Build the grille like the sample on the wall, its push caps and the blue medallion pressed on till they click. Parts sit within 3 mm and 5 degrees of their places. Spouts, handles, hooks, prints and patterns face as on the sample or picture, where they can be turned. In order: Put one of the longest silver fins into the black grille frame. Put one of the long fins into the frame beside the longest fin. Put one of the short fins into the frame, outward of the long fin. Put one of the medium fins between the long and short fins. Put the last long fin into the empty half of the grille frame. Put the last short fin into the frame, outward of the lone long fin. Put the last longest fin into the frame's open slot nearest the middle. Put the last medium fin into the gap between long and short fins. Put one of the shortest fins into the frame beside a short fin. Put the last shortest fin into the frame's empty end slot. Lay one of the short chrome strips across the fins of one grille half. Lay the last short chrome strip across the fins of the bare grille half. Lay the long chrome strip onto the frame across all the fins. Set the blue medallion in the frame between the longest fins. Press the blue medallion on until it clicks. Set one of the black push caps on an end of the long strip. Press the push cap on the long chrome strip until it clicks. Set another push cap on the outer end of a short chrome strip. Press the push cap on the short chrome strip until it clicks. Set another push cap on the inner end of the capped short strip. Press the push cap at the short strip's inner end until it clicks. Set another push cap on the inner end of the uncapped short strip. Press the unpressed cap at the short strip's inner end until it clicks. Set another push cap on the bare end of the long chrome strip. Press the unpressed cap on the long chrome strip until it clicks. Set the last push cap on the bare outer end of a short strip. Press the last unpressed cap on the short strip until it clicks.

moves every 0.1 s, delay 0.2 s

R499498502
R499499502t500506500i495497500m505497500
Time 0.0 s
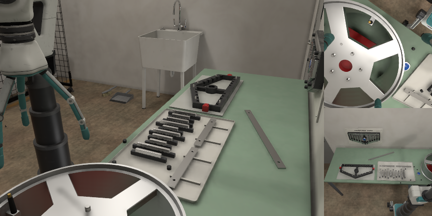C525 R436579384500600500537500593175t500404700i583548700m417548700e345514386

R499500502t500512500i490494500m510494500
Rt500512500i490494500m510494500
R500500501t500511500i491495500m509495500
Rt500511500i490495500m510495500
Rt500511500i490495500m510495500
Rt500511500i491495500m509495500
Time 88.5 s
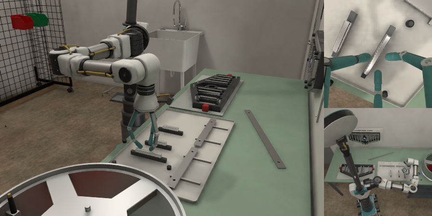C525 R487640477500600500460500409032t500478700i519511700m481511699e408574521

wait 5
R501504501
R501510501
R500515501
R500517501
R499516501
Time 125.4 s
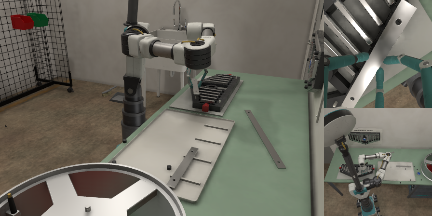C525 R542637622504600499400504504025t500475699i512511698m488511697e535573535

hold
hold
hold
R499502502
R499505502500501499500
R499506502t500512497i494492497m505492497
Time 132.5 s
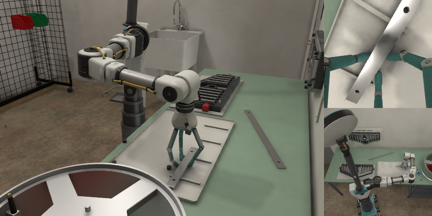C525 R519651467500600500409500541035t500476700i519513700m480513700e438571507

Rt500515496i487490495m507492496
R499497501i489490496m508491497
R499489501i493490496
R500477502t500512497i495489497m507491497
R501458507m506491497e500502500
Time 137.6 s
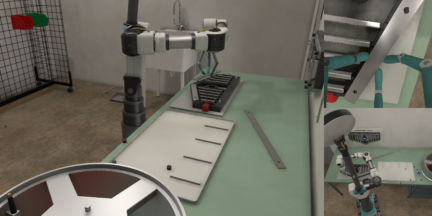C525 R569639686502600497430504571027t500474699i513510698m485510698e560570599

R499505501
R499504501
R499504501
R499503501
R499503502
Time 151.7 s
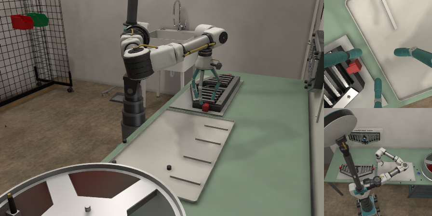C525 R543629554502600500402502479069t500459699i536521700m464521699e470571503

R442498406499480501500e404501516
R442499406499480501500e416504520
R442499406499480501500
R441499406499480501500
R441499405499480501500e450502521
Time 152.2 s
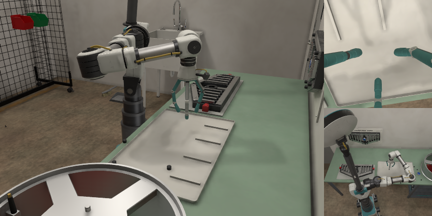C525 R521629517502600501411502455069t500459699i536521700m464521699e433572508

R442499405499479500500e462501518
R442498405499479500500e473501514
R442498406499479500500e485499508
R441498406499480501500e493497504
R441499406498480501500e502496499
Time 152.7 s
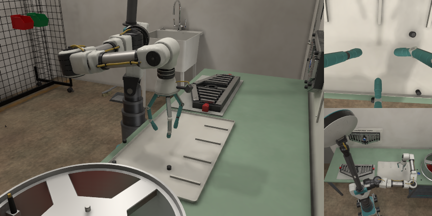C525 R500629480501600501426502433069t500459699i536521700m464521699e418572515

R441500406498480501500e513496493
R442502406498479501500e524496488
R445507409498479501500e536496482
R452521422498481501500e537500484
R462535439498484500500e536505485
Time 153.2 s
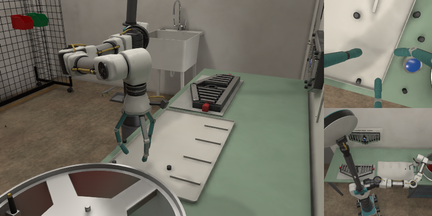C525 R478630443501600502446502416069t500459699i536521700m464521699e422571512

R475541462498489501500e528509488
R488537480
R496524493
R499512499
R499504501499499500500
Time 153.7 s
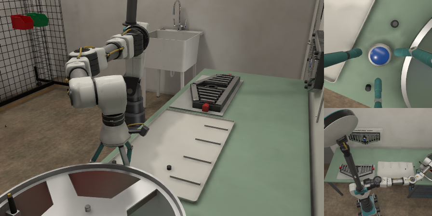C525 R468644427500600501459501409069t500459699i536521700m464521699e430573509

hold
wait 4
R501498502
R501498503
hold
hold
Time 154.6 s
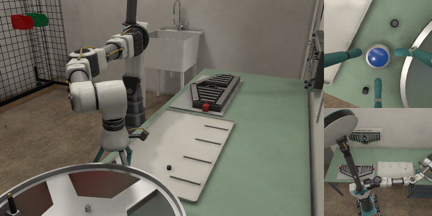C525 R468645426500600500460500408069t500459699i536521700m464521699e430573509

hold
R500504502500495500500
R500509501500491500500
R500514501
R500515501
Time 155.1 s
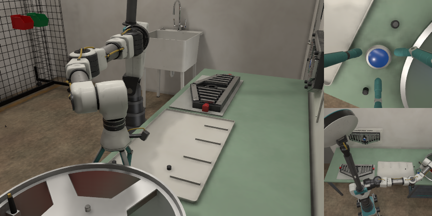C525 R468646426500600500463500407069t500459699i536521700m464521699e430573509

R500514502
R499511502500499499500t500503500i497498500m502498500
Rt500508500i493496500m507496500
Rt500512500i489494500m510494500
Rt500502500i497498500m503498500
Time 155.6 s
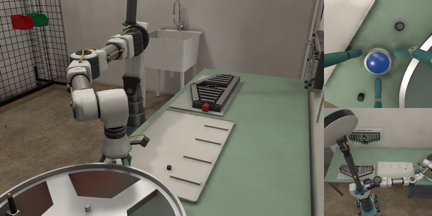C525 R469651426500600500467500405063t500462699i533519700m466519699e430574509

Rt500505499i492495498m508496498
Rt500509497i487492496m513493496
R500497502t500512497i486492496m514492496
R500489502
R500477503t500510498m513492497
R501457506
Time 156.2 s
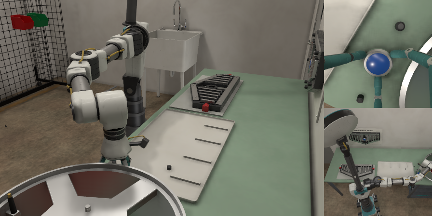C525 R469652426500600500467500405053t500468699i528516699m471517699e430574509

R505441513e501489499
R514441533e486491506
R524451554e475495511
R532468572e467499515
R536481582e468502516
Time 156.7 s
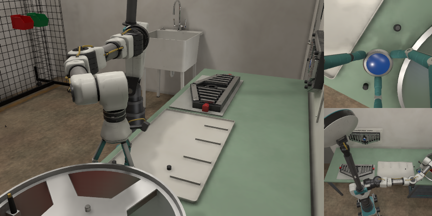C525 R471635431501600500468500405053t500468699i528516699m471517699e425570511

R539491587e475504513
R540497589501500500500e482505510
R541499589e488506507
R541499589e493505504
R540500589e498505501
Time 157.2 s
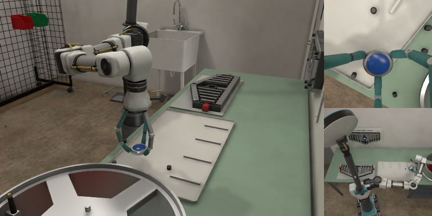C525 R485629461500600499468499405053t500468699i528516699m471517699e414571517

R540500589e505503497
R541500589e511503493
R541499589e518501489
R540499588e528502485
R540499588
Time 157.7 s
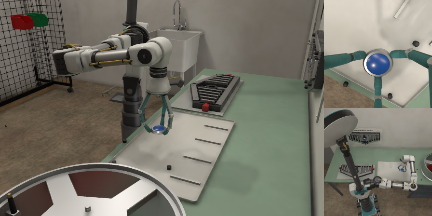C525 R499629491500600499467499405053t500468699i528516699m471517699e414572517

R539499588
R539499588
R539499588
R539499588
R540499588
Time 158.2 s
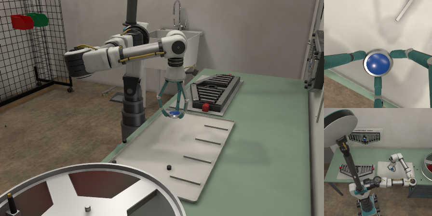C525 R516629528500600499468499405053t500468699i528516699m471517699e433571508

R539499588
R539499588
R539499588e608501504
R539499588e610499514
R539498588e610496525
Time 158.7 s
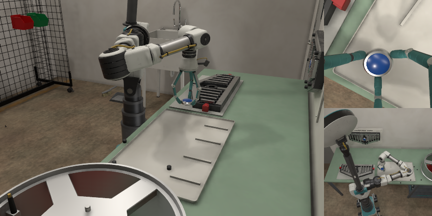C525 R531629561500600499468499405053t500468699i528516699m471517699e472572504

R539498588
R539498588i486493497m512491497
R539499588
R539499588e588495561
R538499588
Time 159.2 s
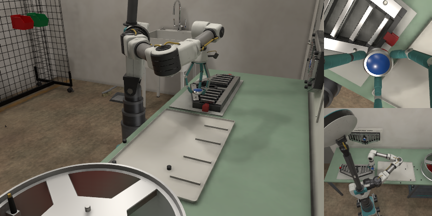C525 R546629595500600499467499405053t500468699i528517699m471516699e515570518

R538499588
R538501587
R537505585i487492497m514492497
R533514575
R527523562
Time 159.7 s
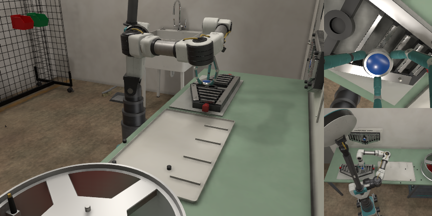C525 R562630628499600499467499405053t500468699i528517699m470516699e544569546

R517526541
R509525523
R503517510
hold
hold
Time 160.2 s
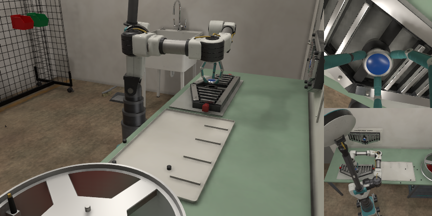C525 R570638647500600500467499405053t500468699i528517699m471516699e552573561

hold
hold
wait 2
Rt500509499i488491497m514493497
R499500500
hold
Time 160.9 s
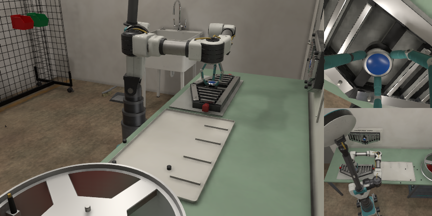C525 R570640648500600500468500405053t500468699i528517699m471516699e552573561

hold
R499499501t500510498i487493497
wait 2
R499501501
R499503501
R499505501
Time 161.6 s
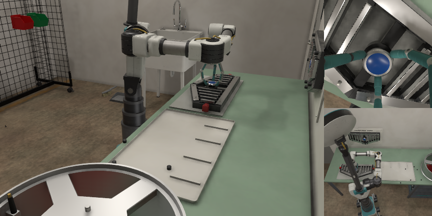C525 R570640647500600500468500405053t500467699i528516699m471516699e552574561

R499505501
R499505502
R499504502t500507499i490495498m510494498
R499503501t500502499i497498499m503498499
Rt500499500i501500500m499500500
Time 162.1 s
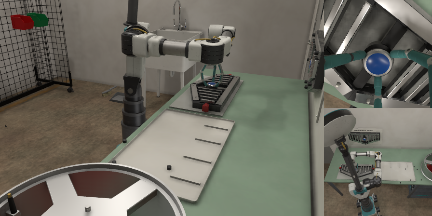C525 R570642647500600500468500405053t500467699i528516699m471516699e552575561

Rt500499500i501500500m499501500
Rt500498500i501501500m499501500
Rt500498500i502501500m498501500
Rt500495500i505503500m496503500
hold
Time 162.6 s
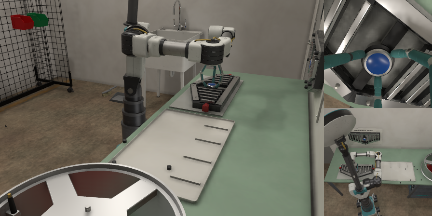C525 R570643647500600500468500405057t500465699i530517699m469518699e552575561

Rt500496500m497502500
Ri501501500
R499498501
R499491501
R499484501t500502500i498499500m502499500
R499484502t500505500i496498500m504497500
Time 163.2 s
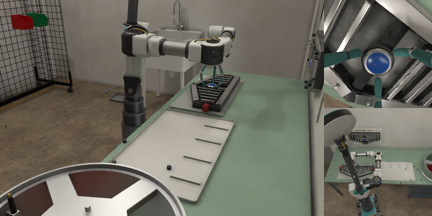C525 R570643647500600500468500405067t500460699i535520699m465520699e552575561

Ri496498500
Rt500504500i496498500m504497500
Rt500504500i496498500m504498500
Rt500504500i496498500m504498500
Rt500504500i496498500m504498500
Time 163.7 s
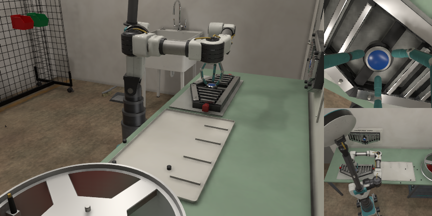C525 R570639648500600500467500405057t500465699i530517699m470517699e552573561

Rt500504500i496498500m504498500
Rt500504500i496497500m504498500
Rt500504500i496497500m504498500
Rt500504500i496497500m504498500
Rt500504500i496498500m504498500
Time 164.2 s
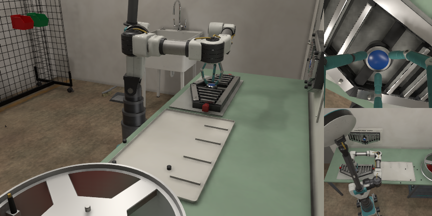C525 R570639648500600500467500405043t500472699i524514699m476514699e552573561

Rt500504500i496498500m504498500
Rt500504500i496498500m504498500
Rt500504500i496498500m504498500
Rt500504500i496498500m504498500
Rt500504500i496498500m503498500
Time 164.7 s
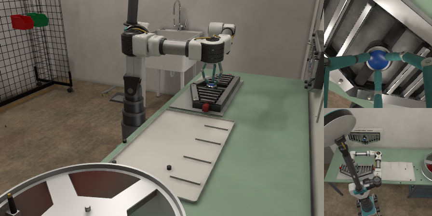C525 R570639648500600500468500405030t500478699i518510699m482511699e552573561

Rt500504500i496498500m503498500
Rt500504500i496498500m503498500
Rt500504500i496498500m503498500
Rt500504500i496498500m503498500
Rt500504500i496498500m503498500
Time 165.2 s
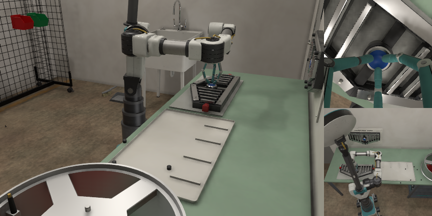C525 R570639648500600500468500405017t500485699i512507699m487508699e552573561

Rt500504500i496498500m503498500
Rt500504500i496497500m503498500
Rt500504500i496497500m503498500
Rt500504500i496497500m504498500
Rt500504500i497498500m504498500
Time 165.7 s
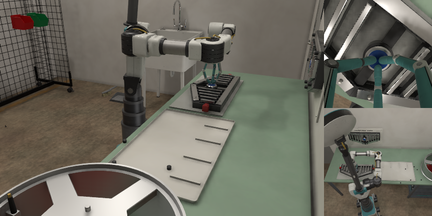C525 R570639648500600500468500405004t500491699i506504699m492505699e552573561

Rt500504500m504498500
Rt500504500m504497500
R499501501t500504498i493496497m505497498
R499503501t500505498i491495497m506496497
R499506501t500505498m506496497
R499510501
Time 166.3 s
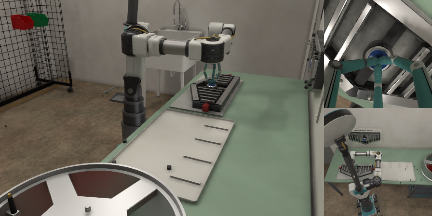C525 R570639648500600500468500405000t500494699i504503700m495503700e552573561

R499514501
R499518501
R499518501t500507498i491495497m509496497
Rt500511496i486491494m514493494
Rt500512496i484490494m515491494
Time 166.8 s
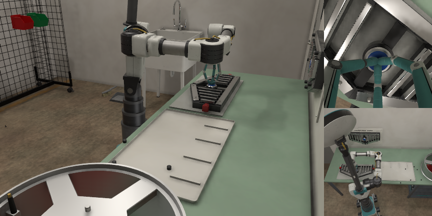C525 R570640648501600500467501405000t500495699i504503699m494503699e552574561

hold
hold
R498505500
R498494500
R498484501
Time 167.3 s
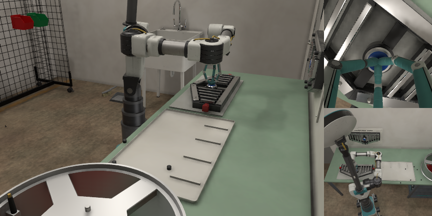C525 R570641648501600501467501405000t500495699i504503699m495503698e552574561

R496475498t500511496m514492494e498484496
R484468485500501500500t500505497i491495495m508496496
R471469467500503500500t500494499i503502498m497502499
R458477449500504500500t500487500i512506499m490506500
R449485438500505500500t500488501i512507500m489507501
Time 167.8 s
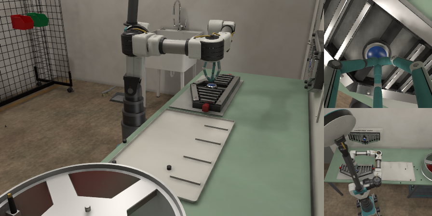C525 R567633644500600500467500406000t500493698i504503699m494503699e550570557

R444492432500505500500t500492501
R442497430499505501500
R444498428499505501500
R448499426499506501500e421502431
R459499421499506501500
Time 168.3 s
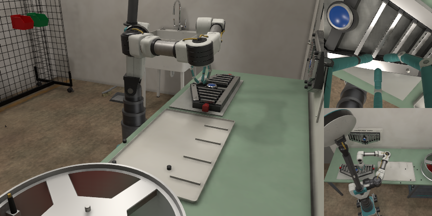C525 R547629618501600501461501408025t500481699i516509699m484509700e532569532

R470499416499506501500
R478499413499505501500
R480500412499505501500
R474499413499505501500
R467499415499505500500
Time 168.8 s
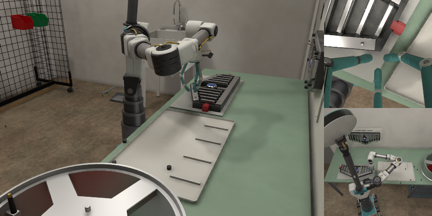C525 R537629589500600501454501411025t500481699i516509699m484509700e503571512

R459499419499505500500
R451499423499506500500e376500503
R444499429499506500500e377501515
R437499434499506500500e379504527
R430499442499505500500e384504539
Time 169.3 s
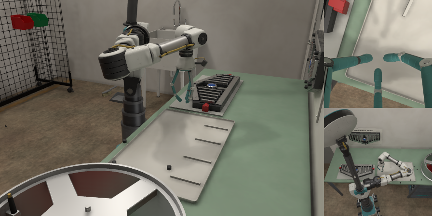C525 R523629557500600501448501414025t500481699i516509699m484509700e458571503

R424499448499505500500
R420499456499505500500e393496562
R417498461499506501500e400494570
R416499462499506501500e412497575
R419500458500506501500e425503574
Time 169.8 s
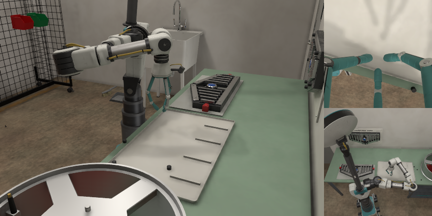C525 R493630533501600500442501419025t500481699i516509699m484509700e405572522

R427508451500505500500e444507565
R436516447500505500500e462511550
R453524456499504501500e478512532
R469527469499503501500e489518518
R481529481499502501500e499544508
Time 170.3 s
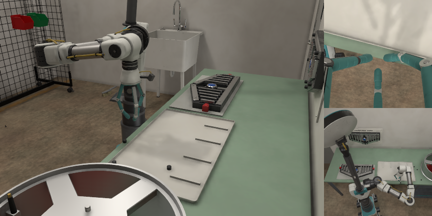C525 R466633514501600501436501423025t500481699i516509699m484509700e383574546

R490525489499502501500e504558503
R495520494e507552500
R499514497e506528498
R501510499e498486499
R502508500e494440499
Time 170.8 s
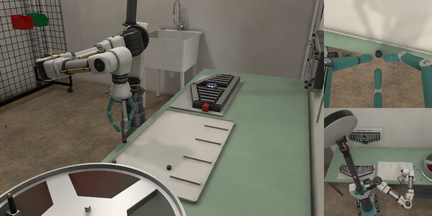C525 R461643509500600500434500425025t500481699i516509699m484509700e383590549

R501507501500502500500e496409499
Re500420499
R501502501
hold
hold
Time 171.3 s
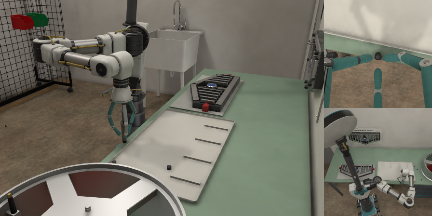C525 R461646509499600500433500426025t500481699i516509699m484509700e382566549

hold
hold
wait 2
R500504502500498500500e507467497
R499510502e515441496
R498514502500498500500e516442495
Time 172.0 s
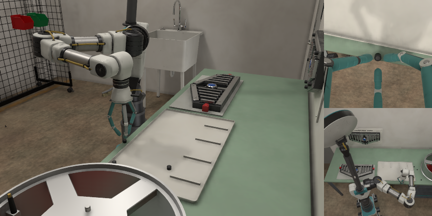C525 R462646509500600500433500426025t500481699i516509699m484509700e382564549

R498516501e512466495
R499514501
R499511501t500502500i498499500m503498500
R500507501t500508500i494496500m505497500
Rt500506500i492495500
